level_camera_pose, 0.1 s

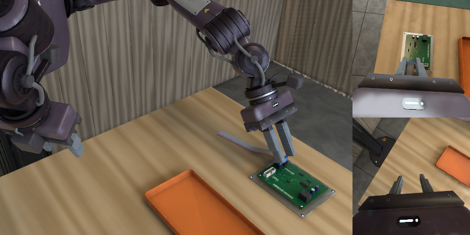R -192 411 488, 11 89 44, 96 1 -26, 46. L 226 525 599, 37 81 -46, -78 0 -62, 24. Camera 570, 0 58 81, 100 0 0
R452603372511589544596501474046 L557631400537581454422500438024

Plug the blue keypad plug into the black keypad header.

L557632400537581454422500438000
